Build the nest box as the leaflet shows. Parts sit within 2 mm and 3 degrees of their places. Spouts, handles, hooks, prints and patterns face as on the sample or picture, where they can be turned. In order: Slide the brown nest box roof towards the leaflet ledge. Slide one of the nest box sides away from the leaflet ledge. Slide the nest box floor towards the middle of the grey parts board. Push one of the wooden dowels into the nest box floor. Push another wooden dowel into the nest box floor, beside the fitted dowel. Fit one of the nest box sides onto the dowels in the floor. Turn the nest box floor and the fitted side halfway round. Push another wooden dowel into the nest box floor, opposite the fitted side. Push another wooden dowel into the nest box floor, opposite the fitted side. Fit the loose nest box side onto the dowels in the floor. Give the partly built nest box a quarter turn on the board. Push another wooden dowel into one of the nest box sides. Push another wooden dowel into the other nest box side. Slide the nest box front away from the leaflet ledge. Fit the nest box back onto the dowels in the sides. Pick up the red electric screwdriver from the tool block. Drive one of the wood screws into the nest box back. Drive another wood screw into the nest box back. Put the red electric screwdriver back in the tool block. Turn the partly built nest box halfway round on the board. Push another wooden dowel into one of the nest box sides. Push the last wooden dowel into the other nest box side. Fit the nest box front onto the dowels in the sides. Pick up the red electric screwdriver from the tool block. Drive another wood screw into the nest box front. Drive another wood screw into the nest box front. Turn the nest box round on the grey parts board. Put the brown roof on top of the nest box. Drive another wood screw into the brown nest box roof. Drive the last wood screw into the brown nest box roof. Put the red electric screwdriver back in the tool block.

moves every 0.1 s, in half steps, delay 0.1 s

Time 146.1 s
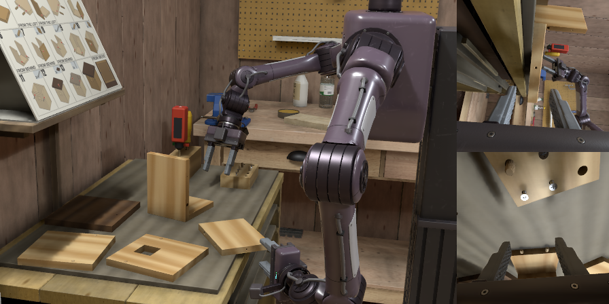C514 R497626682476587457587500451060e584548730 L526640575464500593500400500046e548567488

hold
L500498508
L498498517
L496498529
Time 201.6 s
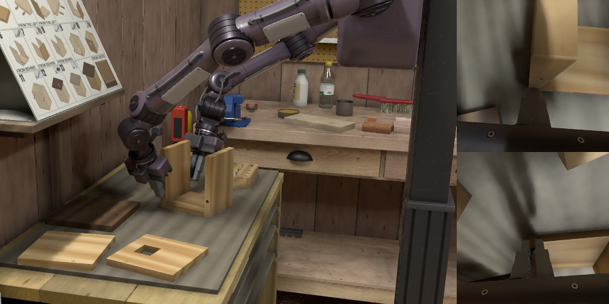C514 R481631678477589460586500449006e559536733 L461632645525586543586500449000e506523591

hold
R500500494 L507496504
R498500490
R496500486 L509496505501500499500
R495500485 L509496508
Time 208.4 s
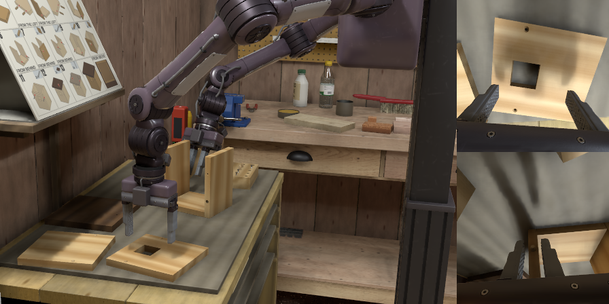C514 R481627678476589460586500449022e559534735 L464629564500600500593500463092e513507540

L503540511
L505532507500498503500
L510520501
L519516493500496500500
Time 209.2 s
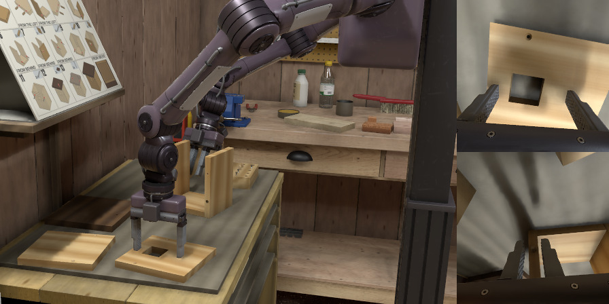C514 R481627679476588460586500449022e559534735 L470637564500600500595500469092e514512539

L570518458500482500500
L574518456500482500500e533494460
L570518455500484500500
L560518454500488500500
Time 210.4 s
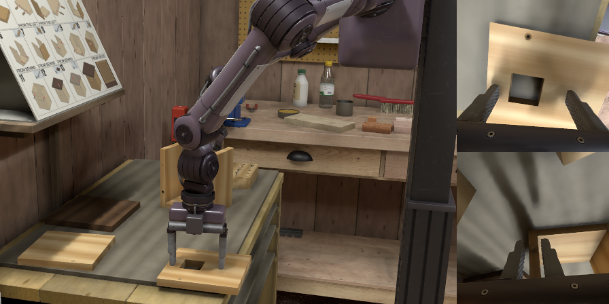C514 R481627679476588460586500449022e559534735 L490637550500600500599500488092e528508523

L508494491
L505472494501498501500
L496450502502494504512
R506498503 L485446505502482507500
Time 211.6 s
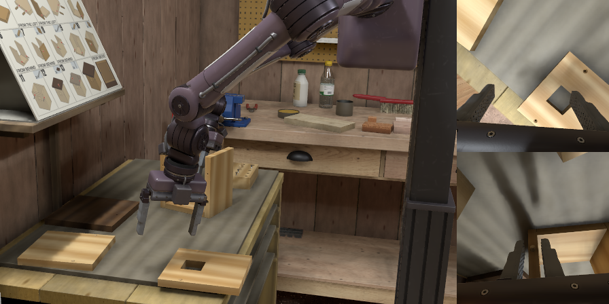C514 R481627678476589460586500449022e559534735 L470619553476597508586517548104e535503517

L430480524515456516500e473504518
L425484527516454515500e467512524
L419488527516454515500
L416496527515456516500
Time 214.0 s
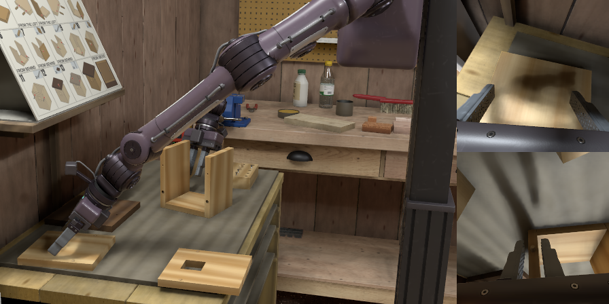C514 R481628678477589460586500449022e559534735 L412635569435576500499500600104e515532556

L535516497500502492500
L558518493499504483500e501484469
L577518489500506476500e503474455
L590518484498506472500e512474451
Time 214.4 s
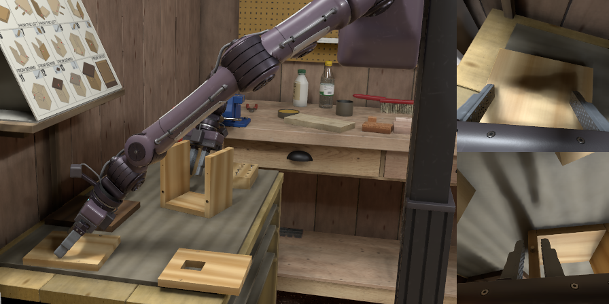C514 R481628679476588460586500449022e559534735 L417636569437578500500500600104e515531552

L595518484498508472500e511478458
L591518488497512470500
L586518494497516470500
L569518501497516476500
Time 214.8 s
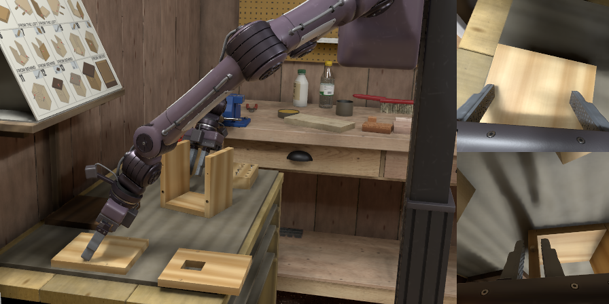C514 R481627678476589460586500449022e559534735 L433636567451587503506500600104e518524541

L552518501498514482500
L534516501498510487500
hold
hold
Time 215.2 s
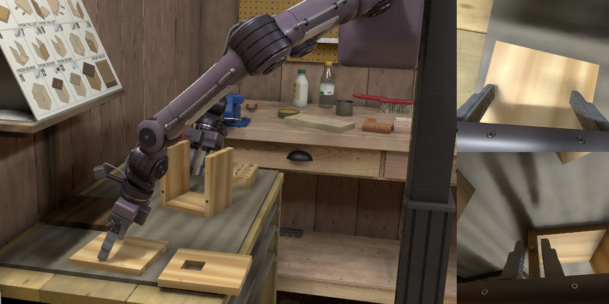C514 R481627678476589460586500449022e559534735 L442636567460592506515500599104e519521538

L522516509498510493500
L528516523497520489500
L535518542496534486500
L540518557493546483500
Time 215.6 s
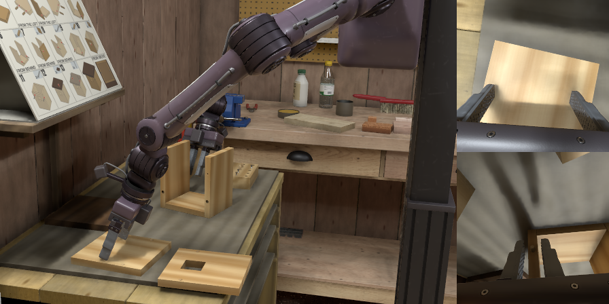C514 R481627678476589460586500449022e559534735 L443636569463593508521500598104e518521538

L548518570492550482500e475498540
L552518568491548484500e473498543
L554518565489544485500
L553516558491540486500
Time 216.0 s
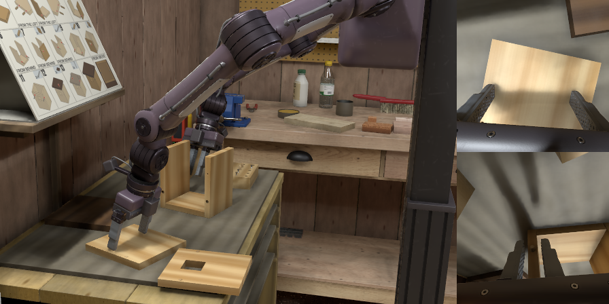C514 R481627678476589460586500449022e559534735 L450637582476596514551500586103e514519543

L545516543492530490500
L536516529493520493500
L525516514
hold
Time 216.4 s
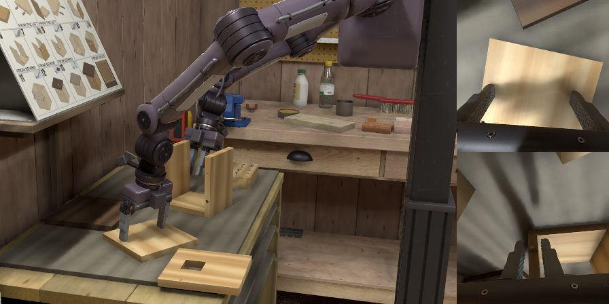C514 R481627678476589460586500449022e559534735 L456637592486598513568500573104e511518548

L513516501499502499500
hold
L514516502499504499500
L522516506497512497500
L533516511496522496500
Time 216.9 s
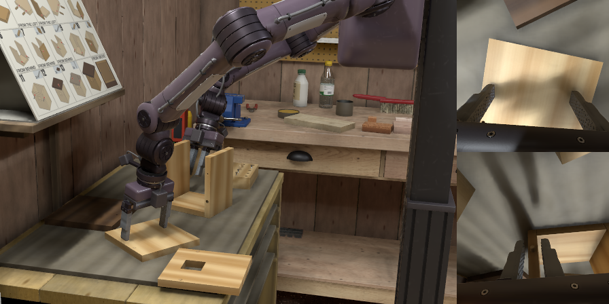C514 R481627678476589460586500449022e559534735 L457637592487598513570500572103e511518549

L551516519491534495500
L563516522488546492500
L572516524488552492500e486496528
L579516523488550495500e487494523
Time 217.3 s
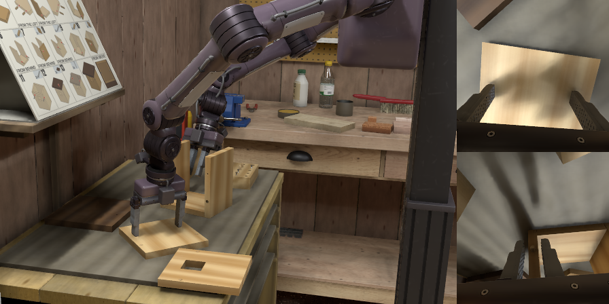C514 R481627678476589460586500449022e559534735 L467637598495599510588500547104e509516551

L583516518490536496500
L584516508493522496500
L585516504494510497500
L585516504496502499500
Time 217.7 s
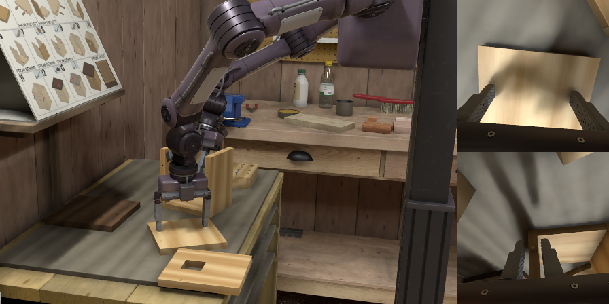C514 R481627678476589460586500449022e559534735 L482637602498600505595500530103e509515551

L587516502496494499500
L587516502496486499500e507514495
L584516503496476499500
L575516503496470499500
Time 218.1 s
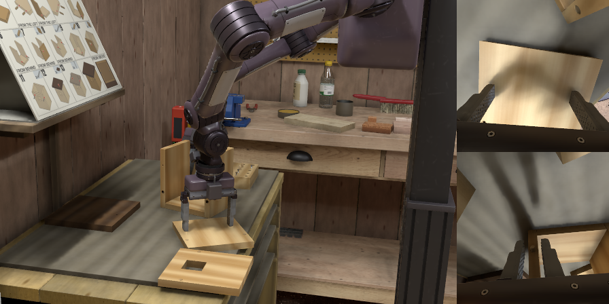C514 R481627678476589460586500449022e559534735 L496637603498600503593500537103e510516548

L561516501497474497500
L545516500497482497500
L530516497499490499500
L518514498
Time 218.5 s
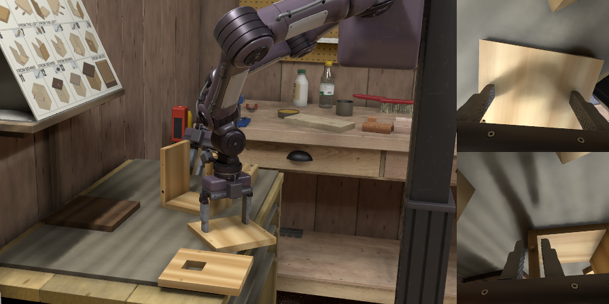C514 R481627678476589460586500449022e559534735 L505637604499600501585500552103e512518547

hold
hold
R516494503499500501540 L514504496
R533490508499500501540 L514492496
R558484517499500501540 L510472498501498499500
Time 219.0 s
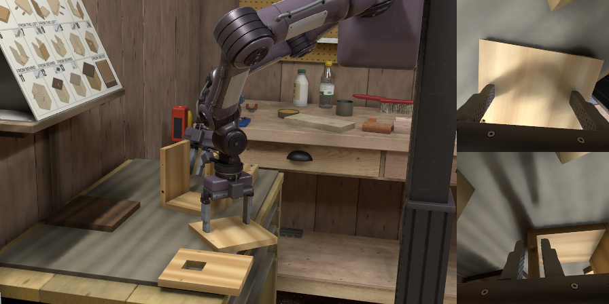C514 R483627679476588460586500449022e562534738 L506637604500600501585500553104e512518546

R575478522497498503540 L506452500506496500460
R583476524496498502540 L511450497515490498460e516468458
R582478523496498502540 L518460495524484494460e532470437
R562484518497498500540 L519470493534480493500e551482428
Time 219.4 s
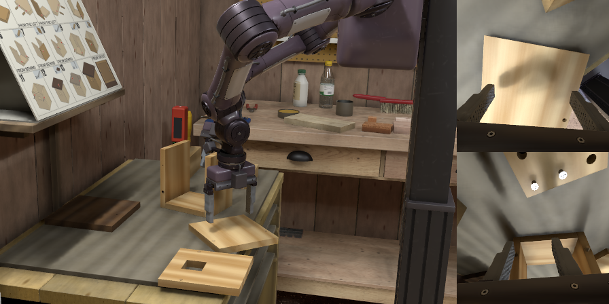C514 R496623683475587458586500450058e573532747 L508629604501600506583496556104e514514540

R537490509500500500540 L522476490539478489460e564484423
R517494502500500500537 L522478488540474488466e566480430
L521478486540474488500
R503500500 L522478485539474487500
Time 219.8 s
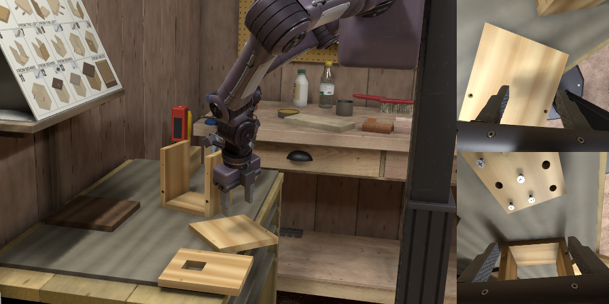C514 R506620686475587457587500450102e581529752 L512623602504594533571474565059e527509524

L522478482540474485500
L523478478539474484500
L521480471537474482500
L519484466537476480500
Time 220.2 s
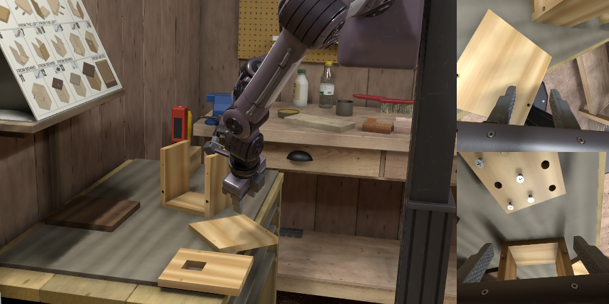C514 R506620685475587457587500450110e581529752 L516619597505580560553447566046e541505514

L520488459537476480500
L522496452537476477500
L524504446537476477500
L527516446534476477500
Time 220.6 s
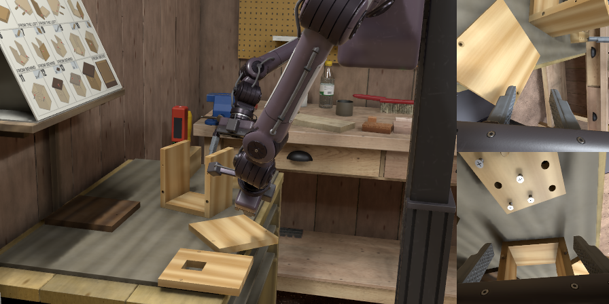C514 R506620685475587457587500450110e581529752 L520616588503559581531423556046e547504511

L530528446533478478500
L530538457529480483500
L528542472525480487500e507598531
L526542480522480490500
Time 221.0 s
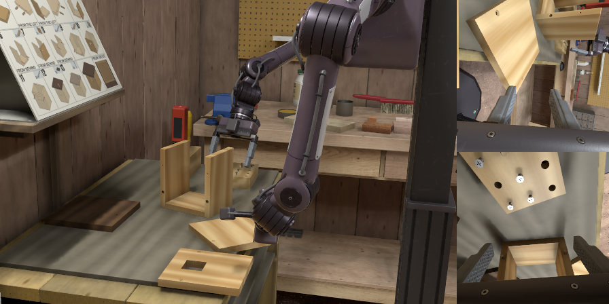C514 R506620685475587457587500450110e581529752 L526622576496538592509408538046e546516514

L521540492521478495500
L520540499520476496500
L517538505520474499500
L513534506518472500500
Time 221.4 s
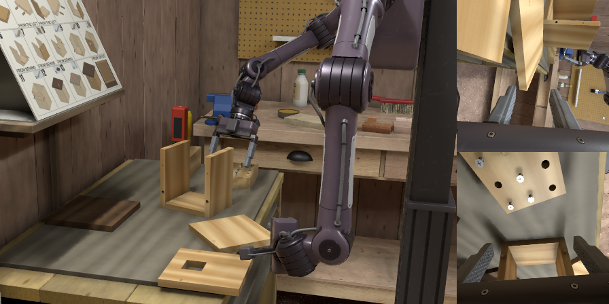C514 R506620685475587457587500450110e581529752 L531633574482522596498402522046e563544525

L510528509519470503500
L505522512520470505500
L498516520519474506500e550542561
L489508528516478506500
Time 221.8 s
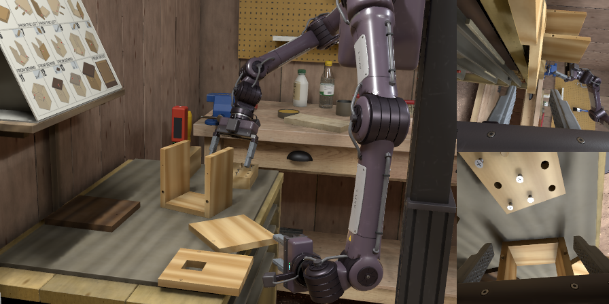C514 R506620685475587457587500450110e581529752 L533638575464509593497400508046e577556537

L486502525509486505500
L488500522
L494500513501500501500
hold
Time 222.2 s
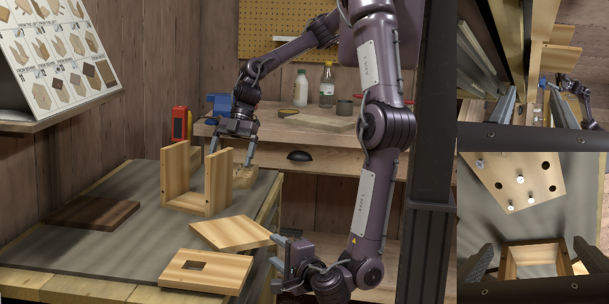C514 R506620686475587457587500450110e581529752 L531639581454500589500400500046e580560544

hold
L500498500
Le500496492
L497498506
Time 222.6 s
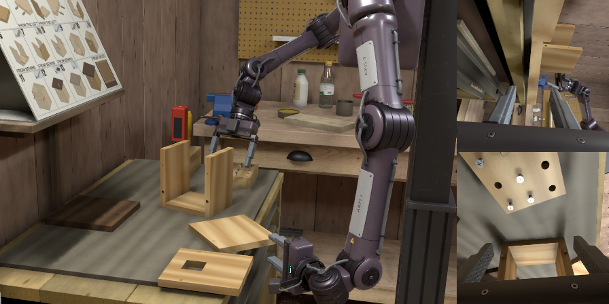C514 R506620686475587457587500450110e581529752 L531639581454500589500400500046e580560544

L495498514500498500500
R501498501 L490500526e495494490
L486500536499498501500e491494492
L485498538
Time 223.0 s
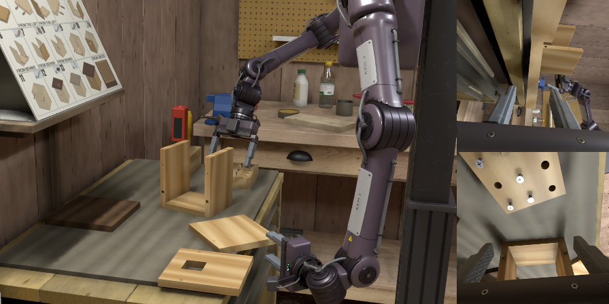C514 R506620686475587457587500450110e581529752 L529639584453500588500400500046e580559542

L485498535
L487498523
L494500513500500500460
L499500507500500500460
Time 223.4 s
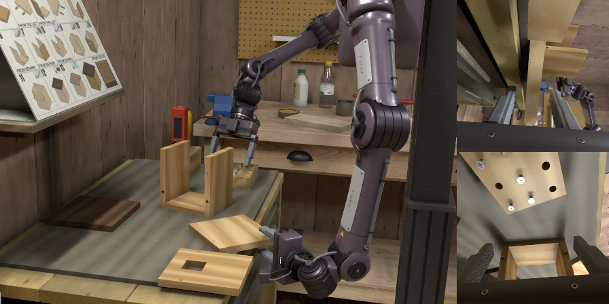C514 R506620686475587457587500450110e581529752 L525639592453500588500400500046e577559541

L500498503500500500460
hold
L503500500500500500460
L503500500500500500471
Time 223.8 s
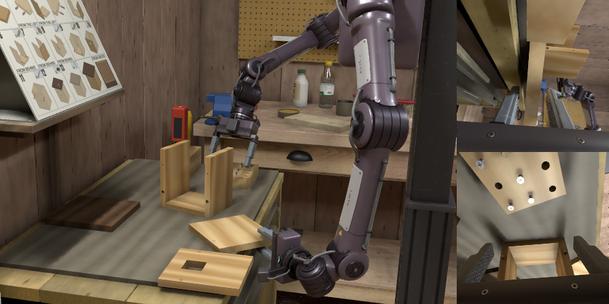C514 R506620686475587457587500450110e581529752 L525639592453500588500400500029e577559541

hold
hold
hold
L500490500
L503478500
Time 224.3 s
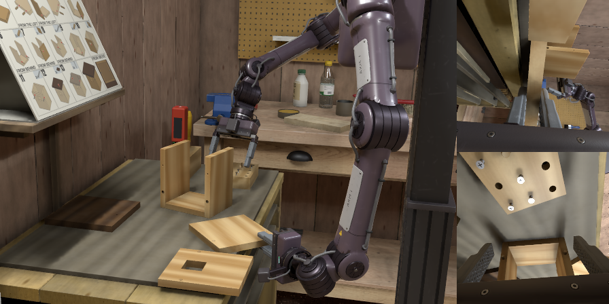C514 R506620686475587457587500450110e581529752 L525639592453500588500400500015e577559541

L506460500502504504500
L513440501505508507500
L527422506506518511500
L539410511509528516500
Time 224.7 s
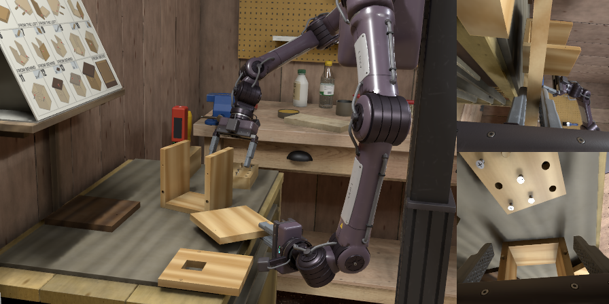C514 R506620686475587457587500450110e581529752 L526631592455499589501400500015e575552532

L538402521511536521500
L534402531510542525500e430446461
L518412543507542525500e411442474
L497424554501538523500e410436481
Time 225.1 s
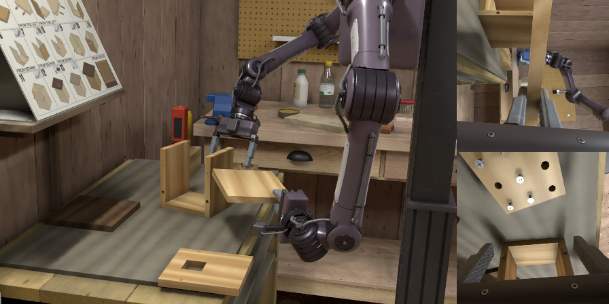C514 R506620686475587457587500450110e581529752 L534611597481489597514401492015e565539521

L477438565495534520500e421434486
L459450573488530516500e436442493
L450458579481526512500
L445462579477522511500
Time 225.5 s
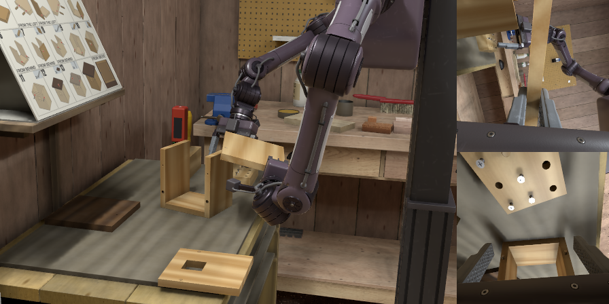C514 R506621686475587457587500450110e581529752 L529598610508492599525404491015e547525517

L443464578471520509500
L445464577466516507500
L452460575462514506500
L459454573456514507500
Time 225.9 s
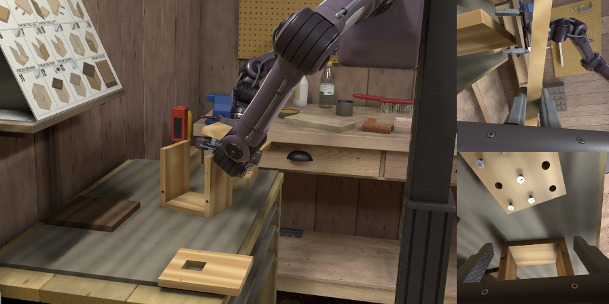C514 R506620686475587457587500450110e581529752 L517590627522516596530405509015e537517519

L471452565455512508500
L482454559454510510500
L491462551452508511500
L497472545453506514500e433476563
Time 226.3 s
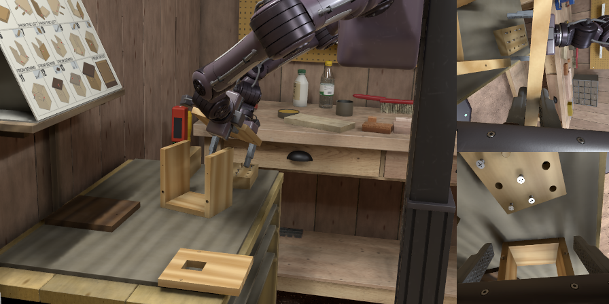C514 R506620686475587457587500450110e581529752 L510581641529550582537415538015e526511525

L501486541454504515500e429472576
L503498538454502515500
L502512537453500517500
L501526538453500519500
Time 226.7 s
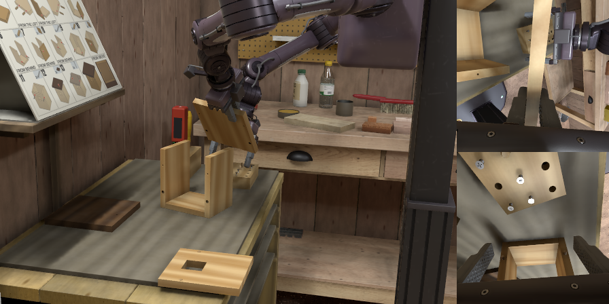C514 R506621686475587457587500450110e581529752 L509578651524579556546440565015e511505541

L498542538454498521500
L495554539454496521500
L493562534457494518500e483492657
L493564529461494516500e501494646
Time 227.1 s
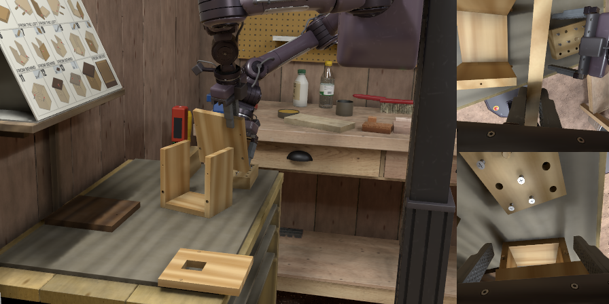C514 R506620686475587457587500450110e581529752 L508587659510597523551475582015e501503572

L491556513472496513500e510506603
L493548499486498509500e510516555
L492536488496500504500
L495520488500500500500
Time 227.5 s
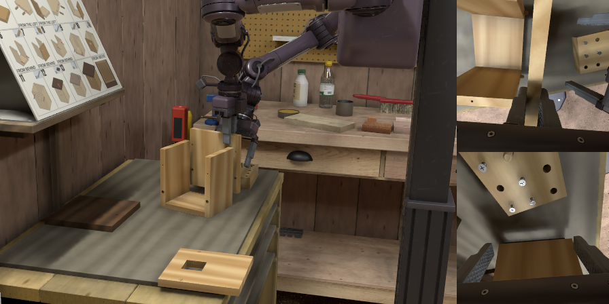C514 R506621687475587457587500450110e581529752 L506600664500600501549499587015e502503594

L498508490
L503502497
hold
hold
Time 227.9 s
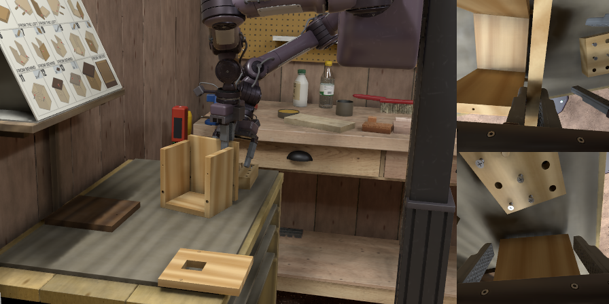C514 R506620686475587457587500450110e581529752 L505604662500600501549499587015e502505594

hold
hold
L500496494
L500496494
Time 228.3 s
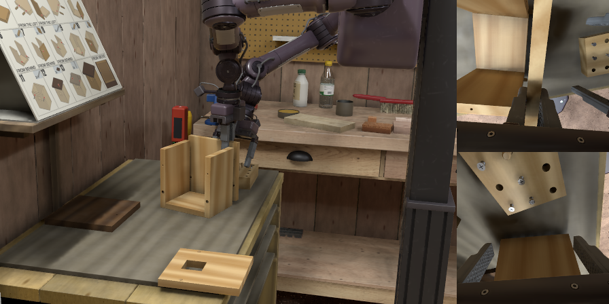C514 R506621686475587457587500450110e581529752 L505604662500600500549499587015e502505594

hold
L501498496499500501500
hold
hold
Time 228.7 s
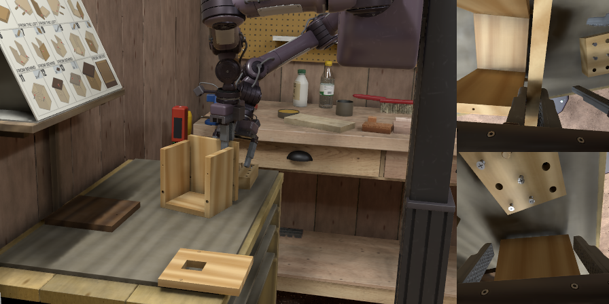C514 R506621686475587457587500450110e581529752 L505604662500600500550500587015e502505594

L501500499
L500502500
L501506501
L500508503
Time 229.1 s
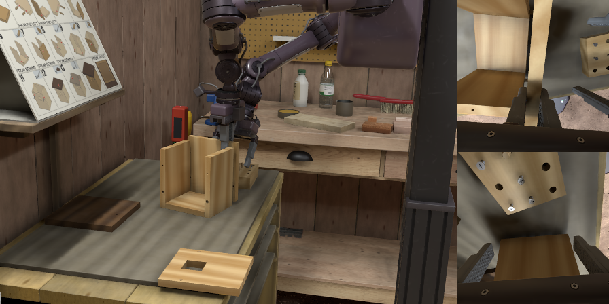C514 R506621686475587457587500450110e581529752 L505604662500600500550500587015e502505594

L500506503
L499504499
L500502494
L500502492501500501500
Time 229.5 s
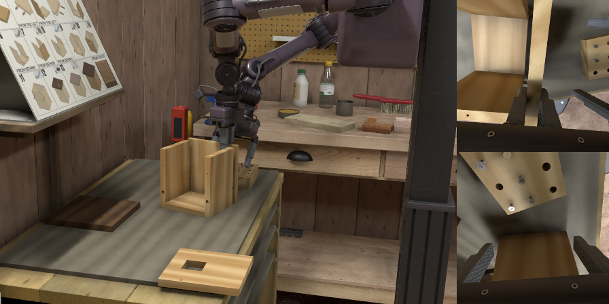C514 R506621686475587457587500450110e581529752 L504606663500600500550500587015e502506596

hold
L498502493
hold
L500504494499500501530
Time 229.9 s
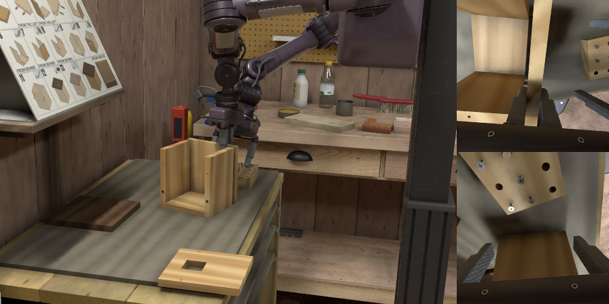C514 R506620686475587457587500450110e581529752 L504606662500600501550499587015e502506594

L500504494
hold
hold
hold
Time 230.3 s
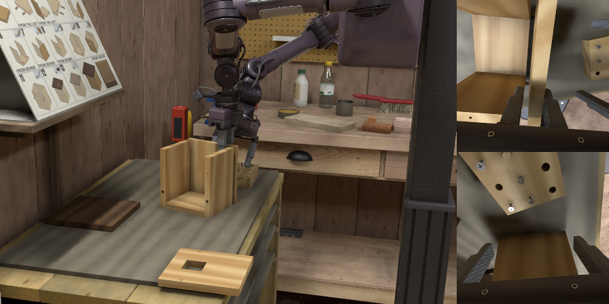C514 R506621686475587457587500450110e581529752 L504607662500600500550500587032e502507594

hold
L503496497
L503488497
L503476497
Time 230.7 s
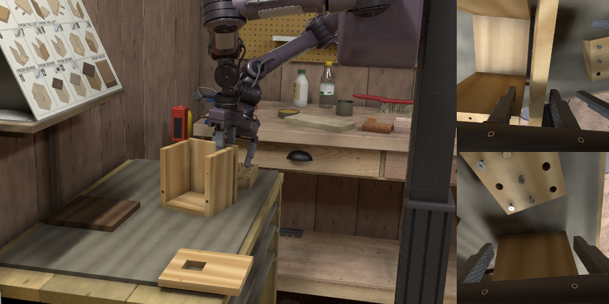C514 R506620686475587457587500450110e581529752 L504607662500600500550500587045e502506594

L500458497
L498446496500502500500
L488452489503508500500e493468483
L475464483507516501535
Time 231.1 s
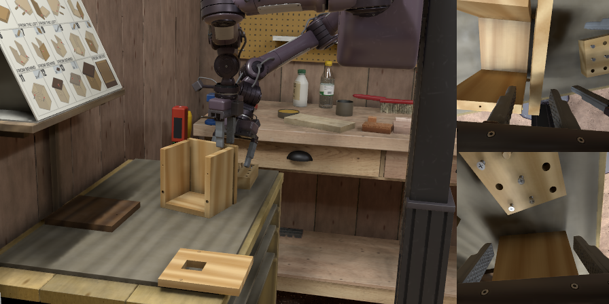C514 R506621686475587457587500450110e581529752 L503597661500600501551500586045e501501591

L456484468511528502500
L442500456514538502500
L435510444517544502500
L434512436517546502500
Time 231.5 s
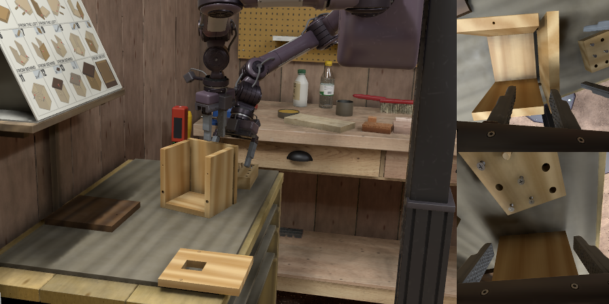C514 R506620686475587457587500450110e581529752 L492595654500600510570493572059e500498577

R501500496 L438508431519546503500e507488423
R500504494 L441506428519546503500
R495508488 L445508429520546502500
R492514482 L450512436520546502500
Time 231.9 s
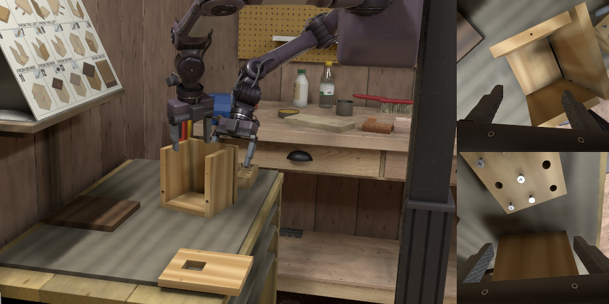C514 R505621685475587457587500450110e580529751 L478597639504597523590487542080e502496560

R488516478 L458520448519546503500
R486518477 L468532461517546505500
R486520477 L480548477517546505500
R486520477 L492562490517546508500
